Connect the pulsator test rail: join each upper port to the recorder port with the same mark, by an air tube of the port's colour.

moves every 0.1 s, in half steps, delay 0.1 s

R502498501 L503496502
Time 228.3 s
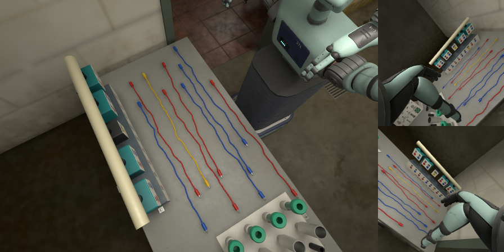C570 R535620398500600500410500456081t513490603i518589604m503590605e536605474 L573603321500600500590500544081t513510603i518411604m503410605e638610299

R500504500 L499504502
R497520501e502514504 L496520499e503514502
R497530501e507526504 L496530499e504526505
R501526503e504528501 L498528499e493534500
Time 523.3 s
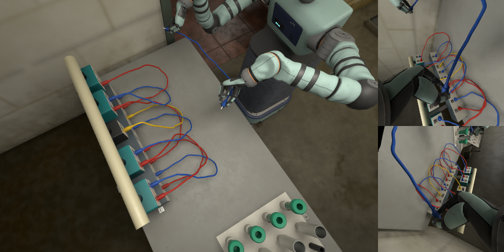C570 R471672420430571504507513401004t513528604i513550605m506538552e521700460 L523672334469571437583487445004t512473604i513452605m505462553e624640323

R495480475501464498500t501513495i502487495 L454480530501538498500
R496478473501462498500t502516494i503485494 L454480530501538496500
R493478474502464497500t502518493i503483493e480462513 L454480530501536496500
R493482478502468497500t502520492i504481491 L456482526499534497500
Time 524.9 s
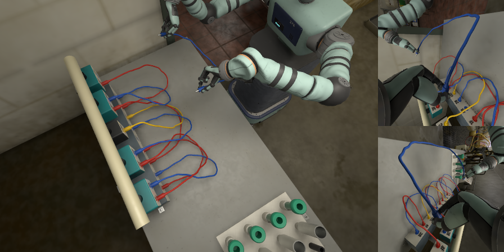C570 R468666409437574476550514414004t513528604i513551605m506538552e516687460 L505666344448574457549485414004t513473604i513452605m505462553e607644328

hold
hold
hold
hold
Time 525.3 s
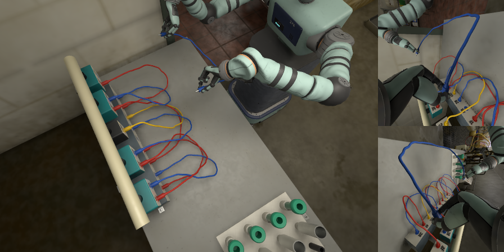C570 R468666409437574476550514414004t513528604i513551605m506538552e516687461 L505666344448574457549485414004t513473604i513452605m505462553e607644328

B501500500
B507500500
L502498501 B517500500
Lt504478491 B528500499
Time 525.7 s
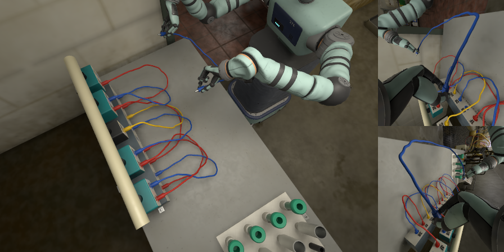C570 R467665408437574476549514414004t513528604i513551605m506538552e515687460 L504665344448574457549485414004t513473604i513452605m505462553e606644327

B538500499
B545500499
B550500499
B552500498
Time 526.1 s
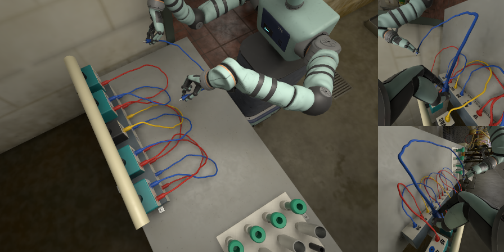C570 R450667399437574477549514414004t513528604i513551605m506538552e501687452 L487667335448574457549485414004t513473604i513452605m505462553e592644320

B553500498
B550500499
B544499499
B536499499
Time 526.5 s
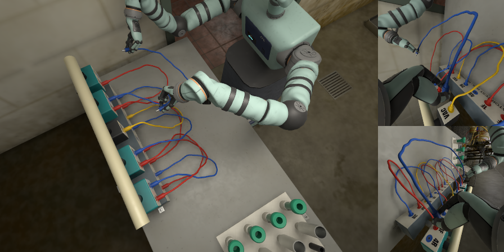C570 R428667388437574477549515414004t513528604i513551605m506538552e477687440 L465667323448574458549485414004t513473604i513452605m505462553e568644306

R509492508500500500500 B527500499
R510492507 B516500500
hold
hold
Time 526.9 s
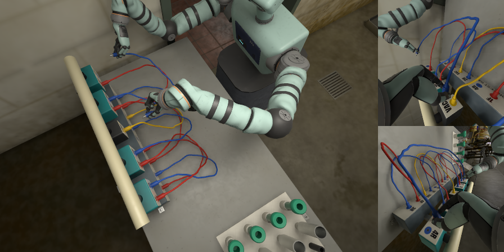C570 R421667384437575477549515414004t513528604i513551605m506538552e470687436 L458667319448574457549485414004t513473604i513452605m505462553e561643302

L507494504
hold
hold
hold
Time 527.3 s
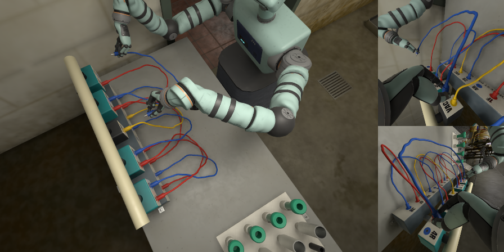C570 R422666385437574477549515414004t513528604i513551605m506538552e470687436 L459666320448574457548485414004t513473604i513452605m505462553e561644302

hold
hold
hold
hold
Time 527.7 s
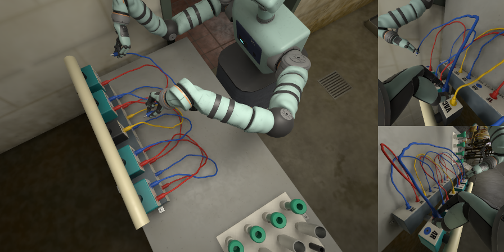C570 R422666385437574477549515414004t513528604i513551605m506538552e470687436 L459666320448574457549485414004t513473604i513452605m505462553e561644302

hold
hold
hold
hold
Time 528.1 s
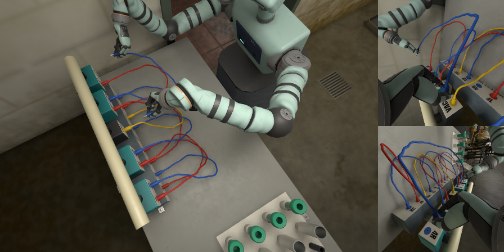C570 R422666384437574477549515414004t513528604i513551605m506538552e470687436 L459666320448574457549485414004t513473604i513452605m505462553e561644302

hold
R502498501 L500512500
R500502500 L497530498
R498506499 L491556492t502477490i504520491
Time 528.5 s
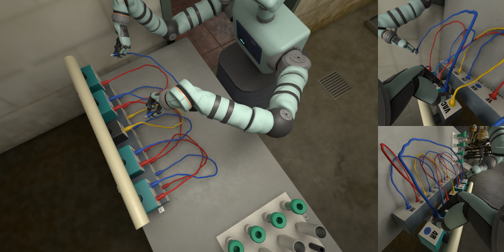C570 R422666384437574477549515414004t513528604i513551605m506538552e470687436 L458669319448574457549485414004t513473604i513452605m505462553e561644302

R498508496 L488576490
R496510495 L488586490
R496510495 L488588490500498500500
R493516496 L489588495e483540501
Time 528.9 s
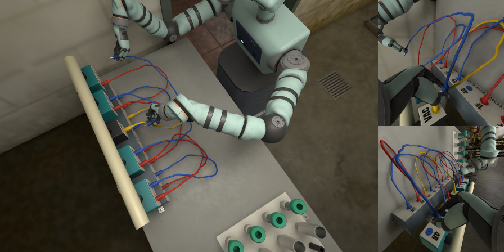C570 R420669383437574477549515414004t513528604i513551605m506538552e471688435 L455686317448574457549485414003t513472604i513451605m505462553e559652300

R492524495 L488586500t503478491i505524488
R489530495 L491584503
R486534493t500508497 L490582505
R479532489 L485568505
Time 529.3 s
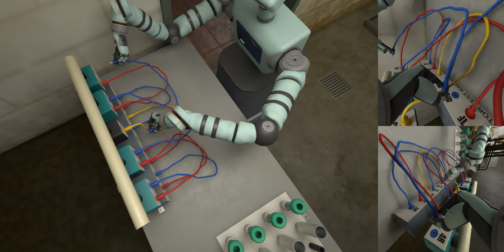C570 R418676381437574477549515414004t513528604i513551605m506538552e472691435 L452706316448574457549485414003t513472604i513451605m505462553e557661300

R472528484 L482552505
R468520484t500510497i502489496 L479534503
R468514484t501513496i503486495 L480520501
R477508487t501515495i503484494 L486510500500500500500
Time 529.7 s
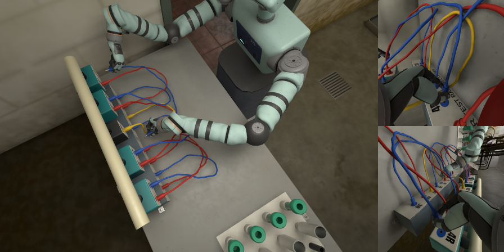C570 R411682377438575477549515414004t512528604i513550605m506538552e472691434 L448717317448574457549485414003t513472604i513451605m505462553e552669302

R488502492t502517494i503482493 L492506502
R497498498t502515495i502484494
Rt502509498i500491497 L501498503
hold
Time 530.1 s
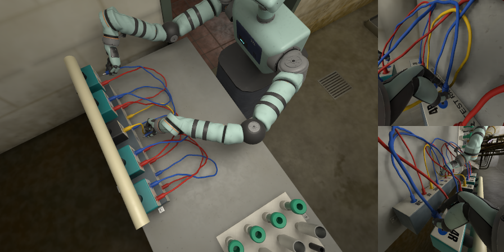C570 R408683375437575477549515414003t512528604i516550605m506538552e472688434 L446719317448574457549485414003t513472604i513451605m505462553e550671304

L502496501
Rt502510497
hold
R502496501 L500498500
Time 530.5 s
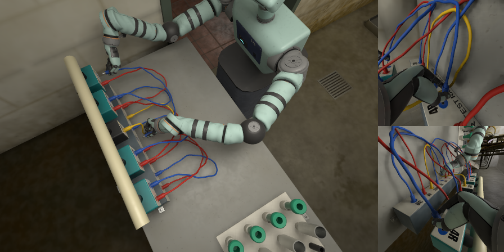C570 R408684376437574477549515414004t513527604i514550605m506538552e472688434 L446719317448574457549485414003t513472604i513451605m505462553e550671304

R494494498 L494496498
R489494495 L486494496
R488494492 L483496493
R488494492 L486498496
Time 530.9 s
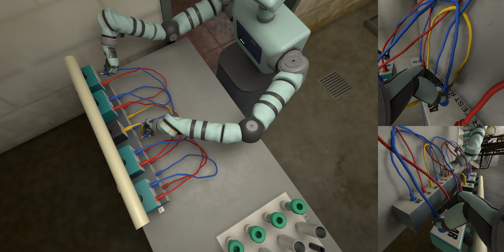C570 R405683374437574477549515414004t513527604i514550605m506538552e471686434 L443718315448574457549485414003t513472604i513451605m505462553e548672305

R490496493 L490496493500500500500
R494494494 L492496495
R498490496 L495496497
R501486498 L497496498
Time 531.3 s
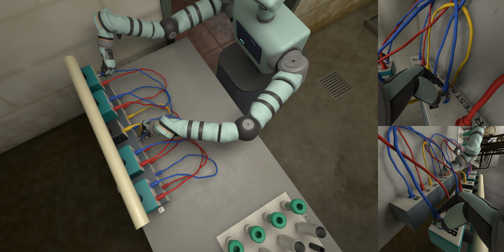C570 R403683372438575477549515414004t513528604i514550605m506538552e471682433 L440718314449574458549485414003t513472604i513451605m505462553e545673308

R503486499t501512496i501488496
R502490501t501515495i502486494
Rt501517494i503484493
Rt501519493i503481492
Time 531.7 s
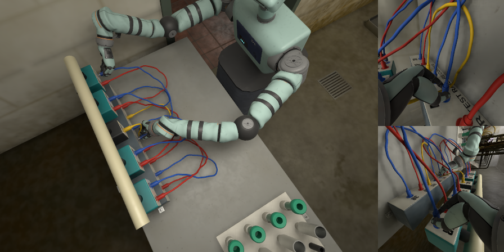C570 R403681372437575477549515414004t514528604i514550605m506538552e470680433 L440718314448574458549485414003t513472604i513451605m505462553e545673308

Rt501521491i503480490
Rt501519492i499481491
R503496499t502521491i498480490
Rt503521491i501479490
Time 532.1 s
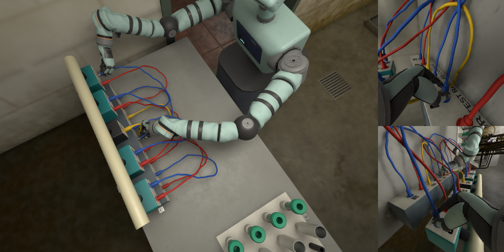C570 R403681372437574477549515414003t514529604i517550605m506538552e470680433 L440718314448574457549485414003t514472604i513451605m505462553e545673308

hold
hold
hold
R497498501 L497500498
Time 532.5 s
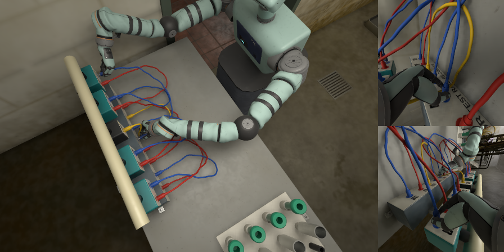C570 R403681372437575477549515414003t515528604i513550605m506538552e470679433 L440718314448574458549485414003t514472604i513451605m505462553e545673308

R494498498 L493500493
R492498497 L491500492
R489498498 L491502492
R491500499t499521491 L493502493
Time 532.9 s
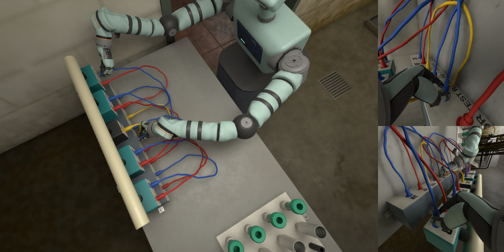C570 R402681371437575477549515414003t517529604i513550605m506538552e470678432 L439718313448574458549485414003t514472604i513451605m505462553e544674309

hold
hold
R494500501t497521491
R493498500
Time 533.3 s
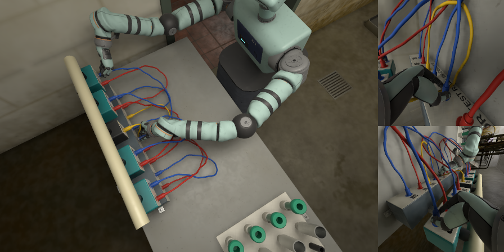C570 R402681371437574477549515414003t517529604i513550605m506538552e470676432 L439718313448575458549485414003t514472604i513451605m505462553e543674310

hold
R494498501
R494500501
R496502499
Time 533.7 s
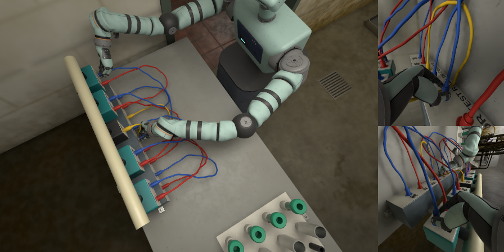C570 R402680371437575477549515414003t516529604i513550605m506538552e470676432 L439718313448574458549485414003t514472604i513451605m505462553e543675310

hold
R494502501
Rt496520492i504478490
R493500503
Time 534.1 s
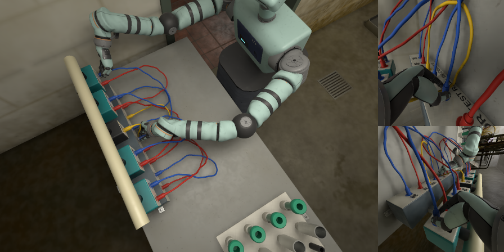C570 R401681371437574477549515414003t516529604i513550605m506538552e470676432 L439718313448574458549485414003t514472604i513451605m505462553e543675310

hold
R496500499
hold
hold
R497498501t498511497i501488496 L498500496t501480492i504521491
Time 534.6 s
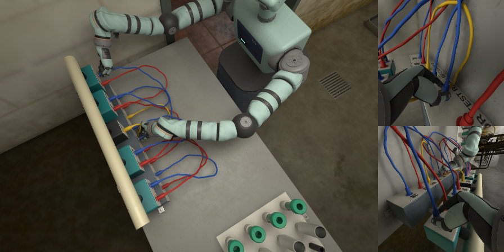C570 R401680371437574477549515414003t515529604i515550605m506538552e470676432 L439718313448574458549485414003t514472604i513451605m505462553e543675310

R499498502t501500500i500499500 L498498499t500489497i502511496m500502503
R501498503t500499500i500501500 L500496500t499500500i500498500m500501507
R503498502t500498500i500501500 L502498501t498504500i499494500m500501508
R514498507498498503500i500501500 L511498505498500503500t498504500i499493500e508494491
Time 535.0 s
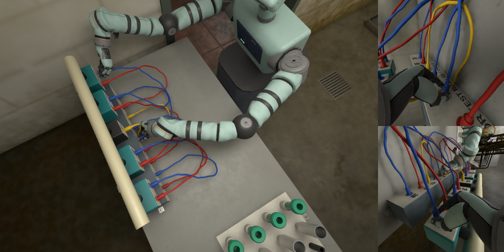C570 R401681371437574477549515414006t515527604i514553606m506538552e470677433 L439718313448574458549485414005t514474604i513449605m506463559e544674309

R525500514498498506500t500498500 L524498511497500505500i499494500m500500504e516490482
R528500519498498506500i500501499 L529498514497500505500i499495500e521494483
R528500516497498505500t498502500i499497500m500498510e510538499 L528498516498502506500t500497500i500501500e519498486
R520500510t498504499i499494498 L520498510t500495500i500503500
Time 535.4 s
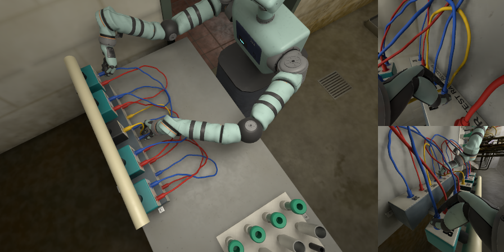C570 R406681374434571474550515414007t515526604i514553605m506538554e472687433 L443719315445571456549485414011t513477604i512444605m506463562e549671305

R508500505t500513496i501486496m500499506 L509498504
R503498502t501521492i503479491m500501499 Lt500496500i500504500
R502498501t499499501i499504501m500500502 L501496503i500504500
R499496502t500505499i500496499m500500501 L497494501i501504500
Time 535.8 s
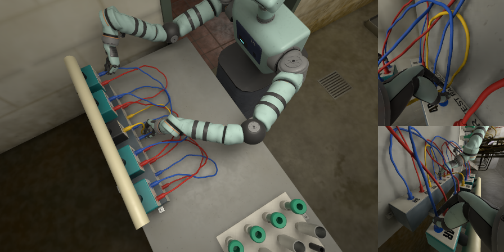C570 R407681374434571474550515414000t514531603i515547604m506537559e472688433 L444719316445571457549485414003t513472604i513448605m506463562e550671304

R497496501t500514494i501486494m500500499 L497494498t501496499i501505499m500500499
R494496498t501520491i503479490m500500497 L497498498t500499500i500502500m499500500
R492498497 L495498497t501495498i501506498m500500499
R491500496m500500497 L493500493t501486495i502515494m500500498
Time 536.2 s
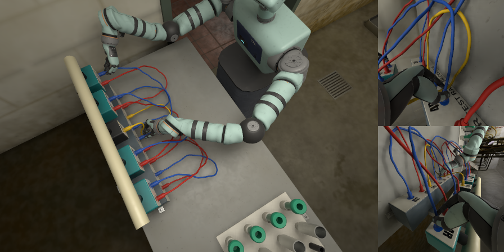C570 R406681374434571475550515415000t515531603i515547604m506537559e472687433 L443718315445571457549486414001t513470604i513450605m505463562e549671305

R486502496 L491502492t500489496i502512495m500500497
R483502493m500500497 L488502490t499495499i501506498
R479504491 L483502489t499496499m500500498
R478506490m500500498 L483504486
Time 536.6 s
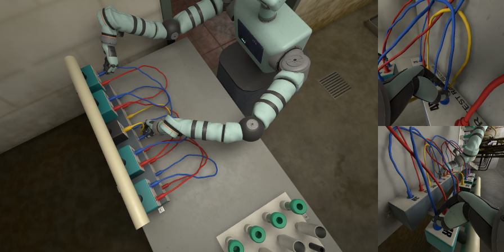C570 R405681374435571474550515415000t515532603i515547604m506537555e471684433 L443718315445571457549486414000t516469604i514450605m505463559e547673306

R478508493m500500498 L484504485
hold
Lt495494498i501510497
Rt501519492m500501499
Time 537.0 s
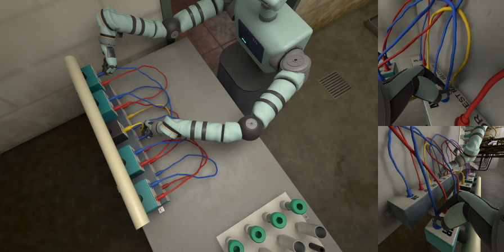C570 R404681373434571474550515415000t515532603i515547604m506537554e471683433 L442718314445571457549486414000t520469603i514448605m505463559e546674307

Lt494492498i501512496m500500499
R483506496
R481506497 L486504488t495490497i502514495m500500498
R477506495 L484504485
L483506486t495488496i503516494m500500498
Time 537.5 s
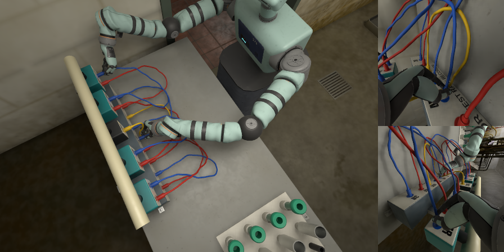C570 R404681373434571474550515415000t515532603i516548604m506538553e471683433 L442718314445571457549486414000t520468603i513448605m505463558e546674307

R483508493 L484506492i502517494
R494504498t499512496i501485494m500500502 L494504501t493494498i501512496m500500501
R507500504t497499500i499497499m500499506 L506502509t492503501i500503499
R509500504t497491502i498507501 L509500508t492508501i500496500m500502504
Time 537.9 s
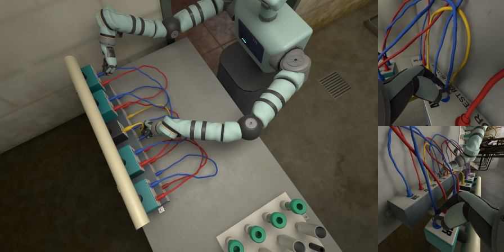C570 R404681373434571474550515415000t516533603i516548605m506538553e471683433 L442718314445571457549486414000t521468603i513449605m505463556e546673307

R508498505t497490502i497509501m500500505 L509496508t493509501i499494500m500502504
R510492507t498490501i498510501m499500505 L508490505t494508500i499494500m500501503
R512484508t499495500i498504500 L510484507t497505500m500500502
R512474508i499500500m500500502 L512474508t500501500i500499500m500499501
